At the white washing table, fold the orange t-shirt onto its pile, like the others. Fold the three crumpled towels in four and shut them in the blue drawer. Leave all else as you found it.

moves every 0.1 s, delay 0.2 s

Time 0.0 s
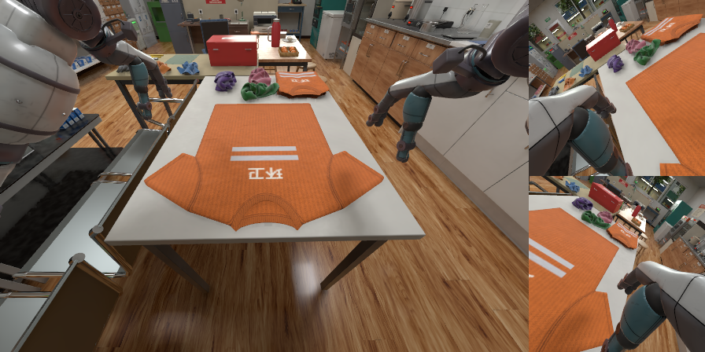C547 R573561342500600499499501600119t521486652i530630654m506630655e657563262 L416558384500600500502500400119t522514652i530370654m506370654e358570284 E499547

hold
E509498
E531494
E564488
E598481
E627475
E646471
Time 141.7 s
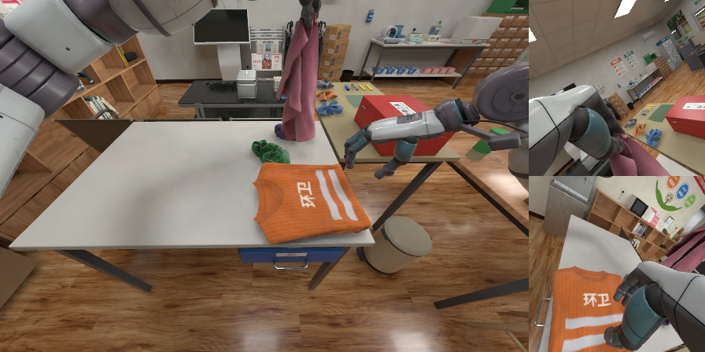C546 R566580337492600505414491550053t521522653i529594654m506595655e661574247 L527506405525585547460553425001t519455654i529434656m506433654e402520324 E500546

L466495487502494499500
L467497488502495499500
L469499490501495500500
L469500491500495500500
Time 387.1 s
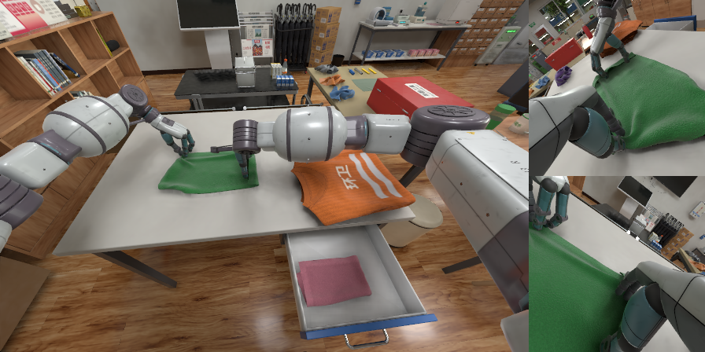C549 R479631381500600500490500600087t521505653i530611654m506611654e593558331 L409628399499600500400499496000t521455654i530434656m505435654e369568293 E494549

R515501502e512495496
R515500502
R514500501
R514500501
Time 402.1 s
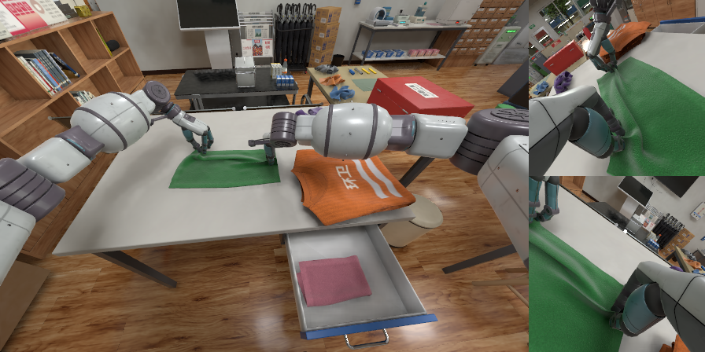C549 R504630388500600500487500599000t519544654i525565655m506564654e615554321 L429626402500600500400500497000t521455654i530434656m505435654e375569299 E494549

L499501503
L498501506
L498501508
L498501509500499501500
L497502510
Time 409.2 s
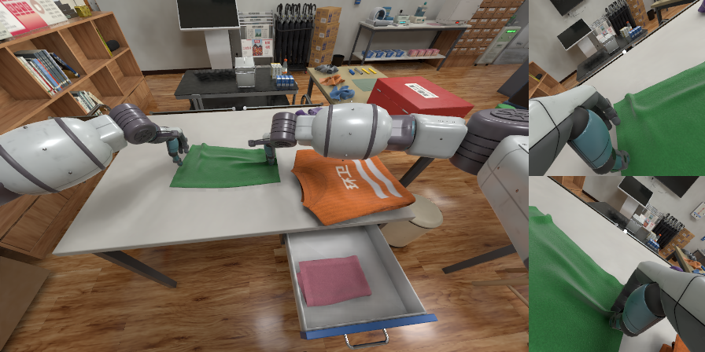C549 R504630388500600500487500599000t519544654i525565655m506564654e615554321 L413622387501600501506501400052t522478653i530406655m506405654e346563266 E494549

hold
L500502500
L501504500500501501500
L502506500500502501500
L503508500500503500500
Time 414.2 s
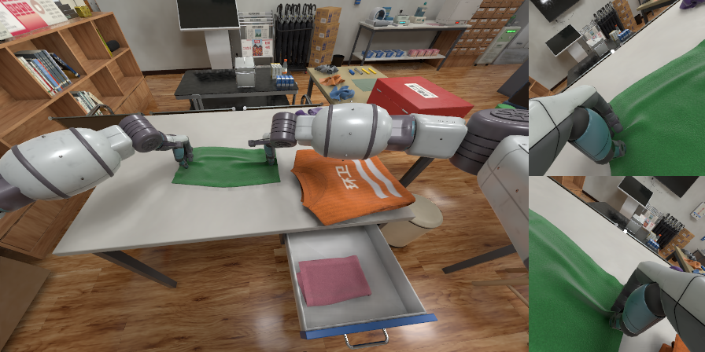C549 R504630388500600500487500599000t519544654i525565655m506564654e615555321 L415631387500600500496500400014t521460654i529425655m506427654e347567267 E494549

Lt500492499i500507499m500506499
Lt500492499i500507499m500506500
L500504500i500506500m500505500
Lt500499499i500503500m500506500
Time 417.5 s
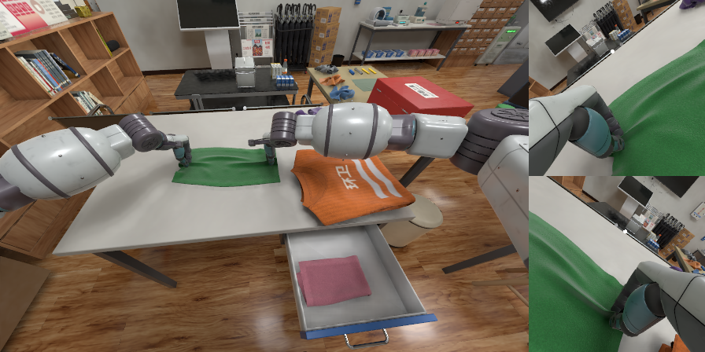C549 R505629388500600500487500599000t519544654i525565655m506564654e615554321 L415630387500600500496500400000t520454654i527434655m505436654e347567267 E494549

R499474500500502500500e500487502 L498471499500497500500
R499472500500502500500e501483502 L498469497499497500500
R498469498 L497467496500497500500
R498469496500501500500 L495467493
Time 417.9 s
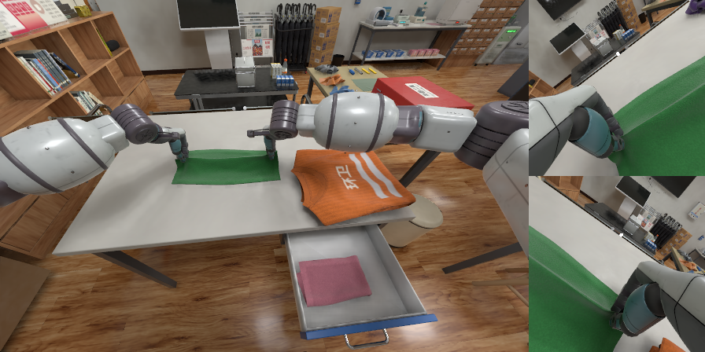C549 R504620389500600500489500599000t519544654i525565655m506564654e615551321 L414621386500600500500500400000t520454654i527434655m505436654e346564266 E494549

R496466493 L494465489500498500500e492484492
R495465490 L493464485499498500500e491483490
R493466486 L492467482499498500500e490484487
R492472484 L491472479499498500500e490486485
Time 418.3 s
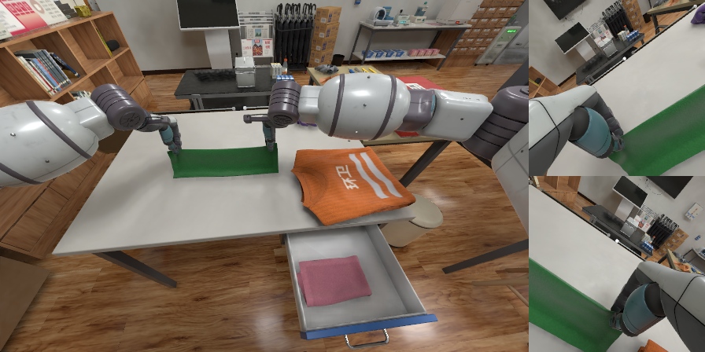C549 R503607387500600500490500599000t519544654i525565655m506564654e616545322 L413607383500600500503500400000t520454654i527434655m505436654e344559264 E494549

R491479483 L491479479
R491487483499500500500 L491486478499498500500
R492494482498500500500 L491494478
R492498482497500500500e495495503 L491498478497499500500
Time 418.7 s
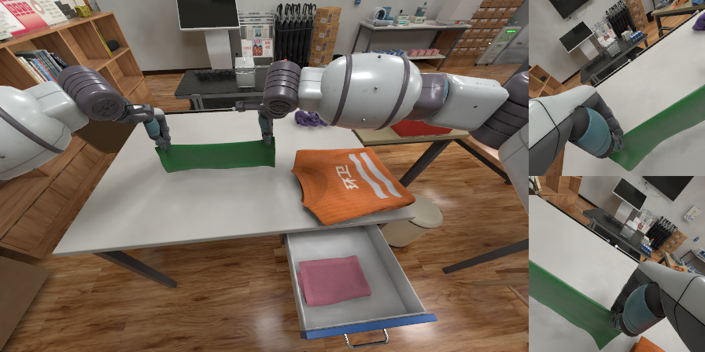C549 R500597380500600500490500599000t519544654i525565655m506564654e615540323 L409596375500600500506500400000t520454654i527434655m505436654e340553259 E494549

R492500481497500499500 L491500478496500500500
R491500481497500499500 L490500477496500500500
R491500478497500499500 L490500476497499500500
R491500477496500500500 L490500474497499500500
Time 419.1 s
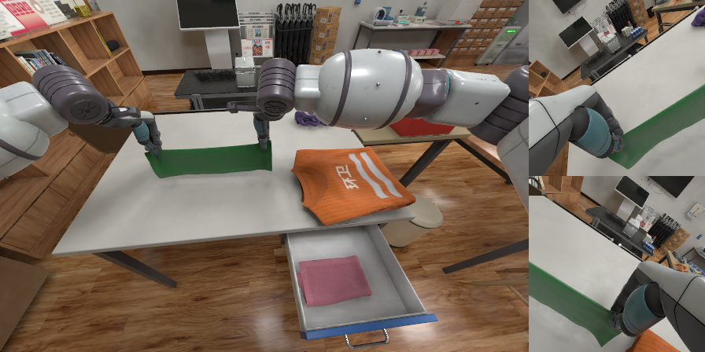C549 R497595373500600497490503599000t519544654i525565655m506564654e613538324 L406595365500600497507497400000t520454654i527434655m505436654e337551251 E494549

R491500476497500500500 L491500473497499500500
R491500475497500499500e493498504 L489500472496500500500
R490500473497500499500e490496505 L489500472496500499500
R489500472496500499500e492497505 L489499471497499499500
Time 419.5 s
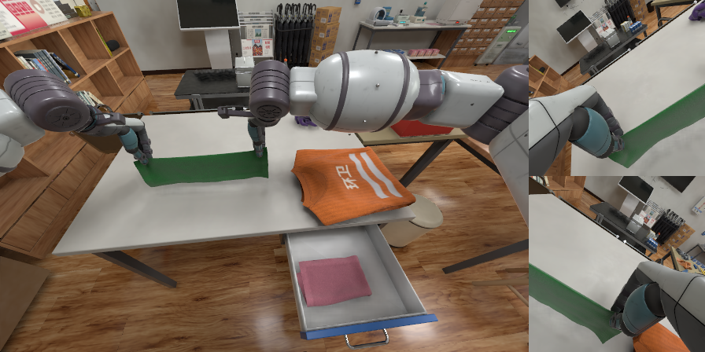C549 R493596363500600493490507599000t519544654i525565655m506564654e611538325 L402595355500600493508493401000t520454654i527434655m505436654e333549242 E494549

R489501471496500500500e490500505 L489500469497499500500
R489500470497500500500e490500505 L488499468497500500500
R489500469497500500500e487500506 L488500468496500500500
R488500467497500499500e486500507 L488500467496499500500
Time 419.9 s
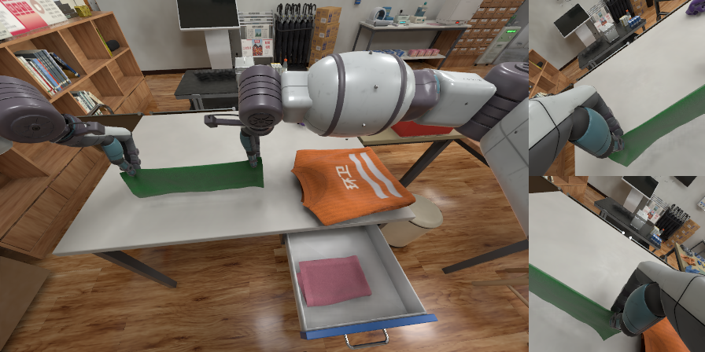C549 R489596351501599489490511599000t519544654i525565655m506564654e607538327 L398595342501599489509489401000t520454654i527434655m505436654e330546231 E494549

R488500466496500499500e484500507 L488501465496499500500
R488499465497500499500e483499508 L487499465497500499500
R488501463496500499500e482501508 L487500463497500499500
R487501463e481502509 L487499463497499500500
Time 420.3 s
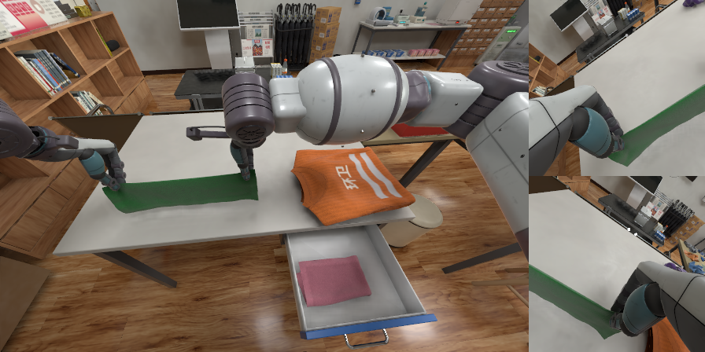C549 R484596338501599485490515598000t519544654i525565655m506564654e602538329 L393596328501599485509485402000t520454654i527434655m505436654e328541218 E494549

R487498466497500500500e481499508 L488498466497499500500
R490502469497500500500 L490501469497500500500
R492500476497500500500 L492500477497500499500
R495500483 L494499483
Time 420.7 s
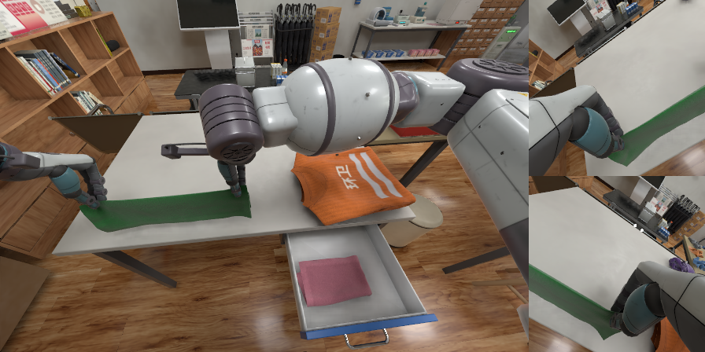C549 R479595323501598481490519598000t519544654i525565655m506564654e594538333 L388595314502598481510481402000t520454654i527434655m505436654e328535202 E494549

R497500491 L497500491
hold
hold
hold
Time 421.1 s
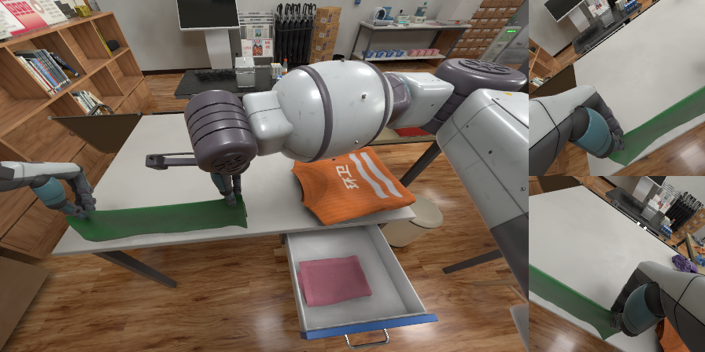C549 R477595317501598479490521597000t519544654i525565655m506564654e590538334 L386595308502598479510479403000t520454654i527434655m505436654e329531194 E494549

hold
hold
hold
hold
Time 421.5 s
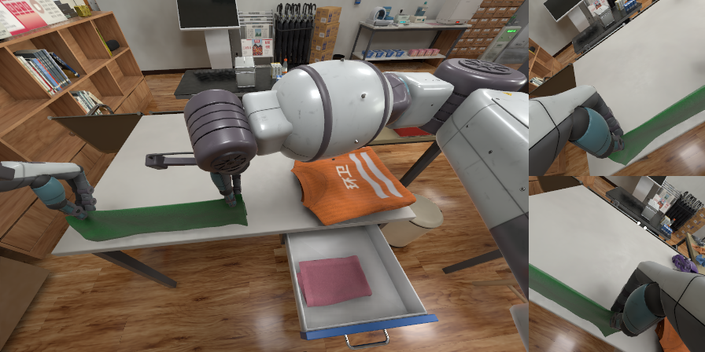C549 R477595317501598479490521597000t519544654i525565655m506564654e590538334 L386595308502598479510479403000t520454654i527434655m505436654e329531194 E494549

hold
hold
hold
hold
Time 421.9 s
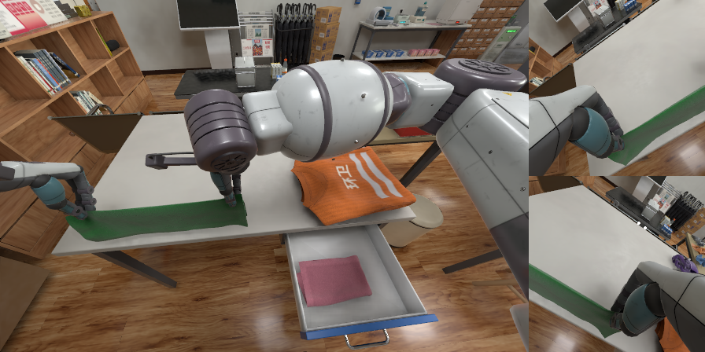C549 R477595317501598479490521597000t519544654i525565655m506564654e590538334 L386595308502598479510479403000t520454654i527434655m505436654e329531194 E494549

hold
hold
hold
hold
hold
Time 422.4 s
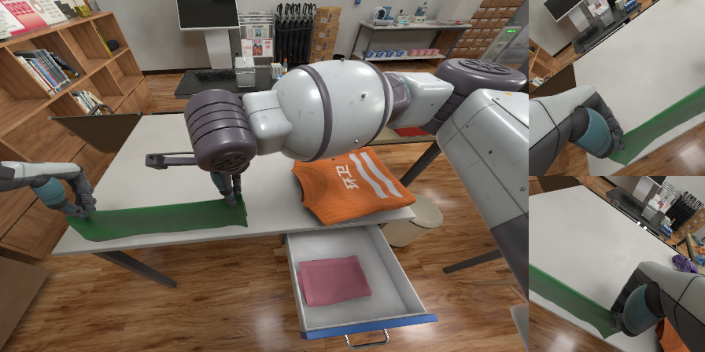C549 R477595317501598479490521597000t519544654i525565655m506564654e590538334 L386595308502598479510479403000t520454654i527434655m505436654e329531194 E494549

R500503501499500499500 L499502501499500500500
R500506502498500499500 L499505502498500500500
R499511503496500499500 L499509504496500500500
R499514505495500499500 L499512505495500500500
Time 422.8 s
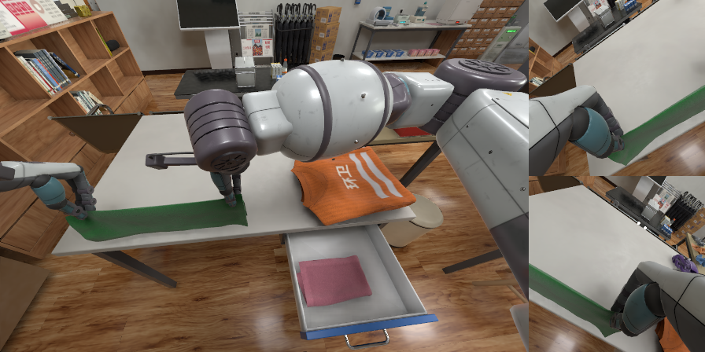C549 R477595317502598479490521597000t519544654i525565655m506564654e589539334 L386595308502598479510479403000t520454654i527434655m505436654e329531194 E494549

R499517507494500499500 L499515508495500500500
R500518509495500499500 L498516509495500500500
R500517511496500500500e504509497 L498516511495500500500
R499516513497500500500e504506498 L499515512496500500500
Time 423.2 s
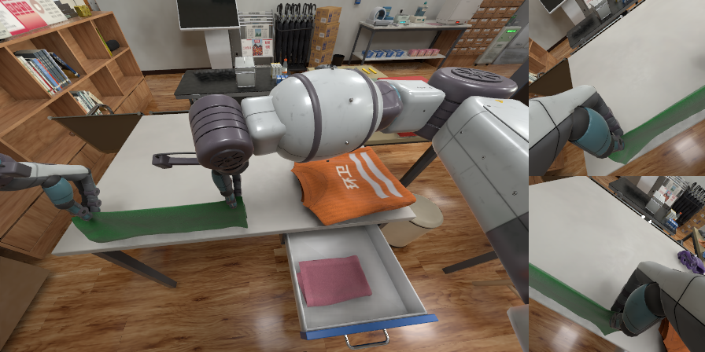C549 R477601318503596473490528596000t519544654i525565655m506564654e590542334 L386600309503596473510473404000t520454654i527434655m505437654e328534199 E494549

R499515515497500500500 L499515515497500500500
R499516515497500500500 L498516516498500500500
R498514517497500500500 L498515517498500500500
R498514517 L498515517497500500500
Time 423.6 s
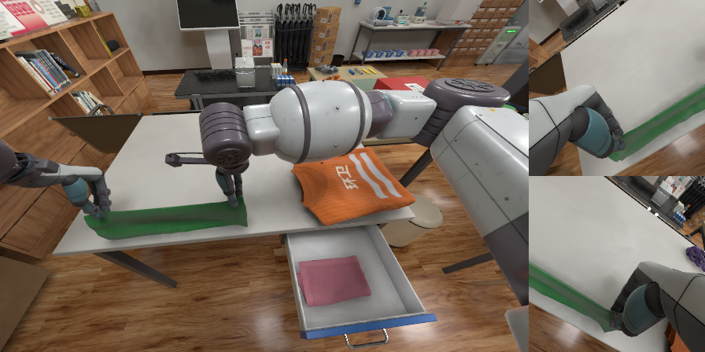C549 R476608323504594467491533594000t519544654i525565655m506563654e591546333 L385606314503594467510467406000t520454654i527434655m505437654e328538208 E494549

R499514517498500500500 L498514517
R499514517498500500500 L498514517498500500500
R499514516 L498514516
R498513515e499504500 L498514515
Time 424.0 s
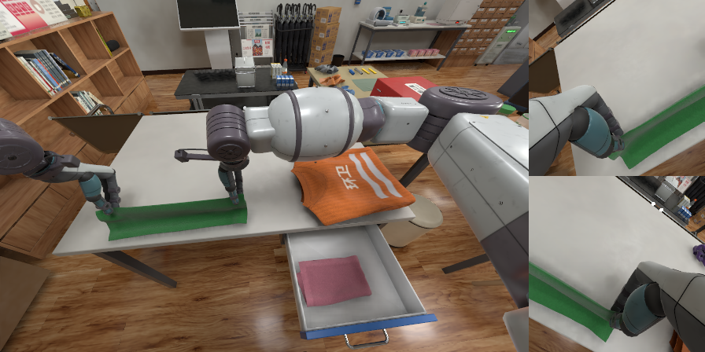C549 R476614330504593464491536593000t519544654i525565655m506563654e591550333 L384612321504593464509463407000t520454654i527434655m505437654e328543216 E494549

R498514515e499503500 L498514515e502504514
R499513516 L498514515
R499514516 L499513516
R499513516 L499513516
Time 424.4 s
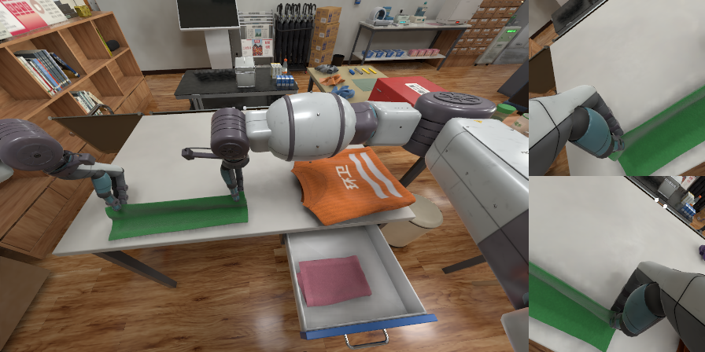C549 R475619336505593463491538592000t519544654i525565655m506563654e591552333 L384618327504593462509462408000t520454654i527434655m505437654e329546223 E494549

R499512517 L498512517
R499511517 L498512516
R499510516 L498510515501500501500
R499508514501501500500 L499508514
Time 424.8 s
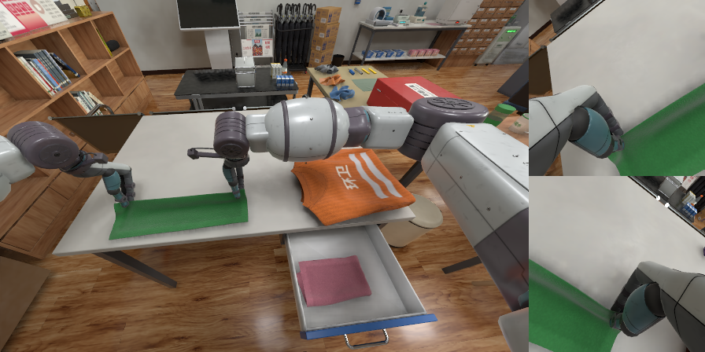C549 R474625343505593463491538592000t519544654i525565655m506563654e590555333 L383623334504593463509462408000t520454654i527434655m505437654e330549229 E494549

R499505511502500500500 L498505511502500500500
R499503507 L499503508
R499501503 L499501504
R500500501
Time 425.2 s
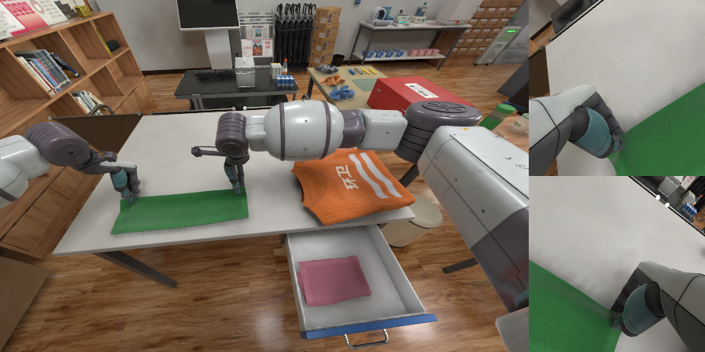C549 R474628349505593464491537593000t519544654i525565655m506563654e589556332 L383627340503593463509463407000t520454654i527434655m505437654e331552233 E494549

Re502498500
hold
R500500500
Rt505526490i503483493m500496497 Lt504474490i502515494m501505497
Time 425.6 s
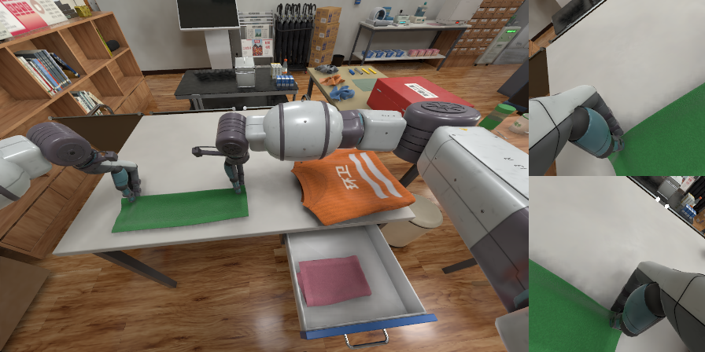C549 R474629350505593464491536593000t519544654i525565655m506563654e589556333 L382627341503593464509464407000t520454654i527434655m505437654e332552234 E494549

R500500500t503507496i503501499m500510500 Lt502493496i503496499m500491500
R500499500500501501500t502484500i504521501m500525502 L500499500t501518500i503482501m500475502
R500498501t501476500i503526500m500529501 L500498500t501522500i501477501m500471501
R500498501t501474501i502526500m500522501 Lt500528500i500481499m501477500
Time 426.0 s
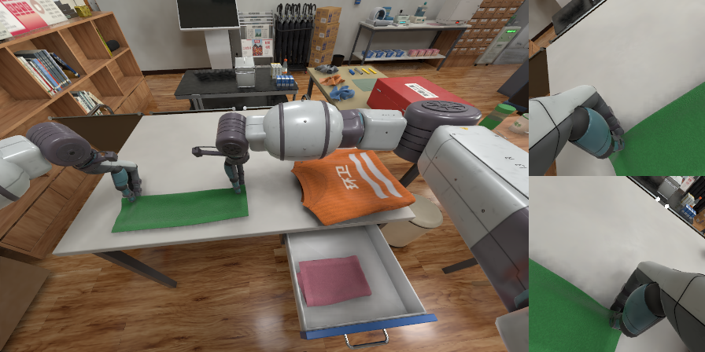C549 R474629350505593464491536593003t520544653i528567655m506568653e589556333 L382627341503593464510464407001t521453653i529431655m505432654e332552234 E494549

R500497501t500487500i501514499 L500498500t500514500i500486499m501490499
Rt500497500i500505499m500503500 L500498501
R499498500 L500497501i500496500
R500498500 Lt500499500
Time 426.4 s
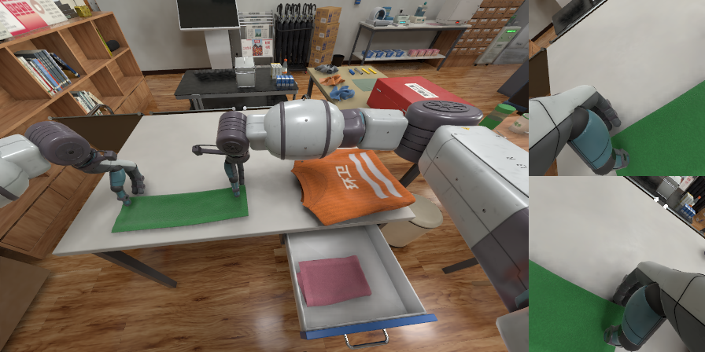C549 R474628350503593464491536593054t521520653i530594655m506594655e589556333 L382626341503593464510464407051t522479653i530408654m506406655e332552234 E494549

L501498500
R500499500
hold
hold
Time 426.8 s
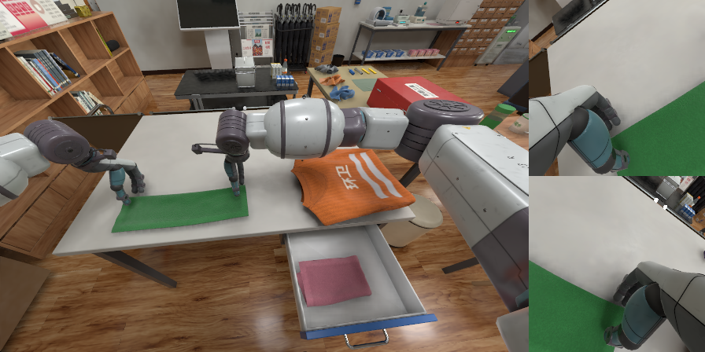C549 R474627350503593464491536593053t521521654i530594654m506595655e589556333 L383626341503593464510464407052t522478653i530406654m506406655e332552234 E494549

hold
R500497503501500501500 L499497503501500500500
R499493505 L499493506502500500500
R499487509503500500500 L499487509503500500500
R499484511504500500500e500488502 L499484511504500500500
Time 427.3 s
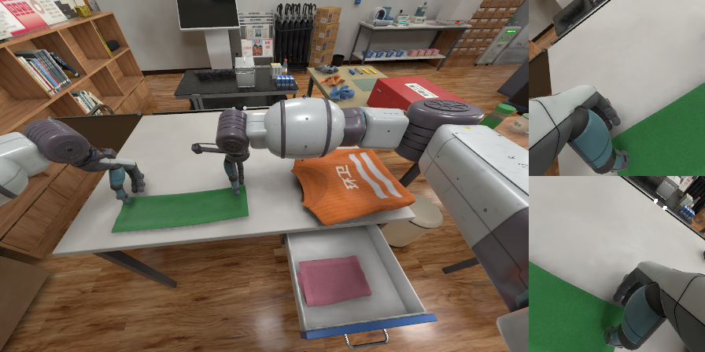C549 R473626351503594465491535593053t521521654i530594654m506595655e589556333 L382625342503594465510465407052t522478653i530406654m506406655e332551234 E494549

R499480514505500500500e501486502 L499482513505502500500
R501479515505501501500e500484502 L500481513505503500500
R503478516506502500500e503486501 L502481513506504500500
R506478516507503500500e505487500 L503481512507504500500
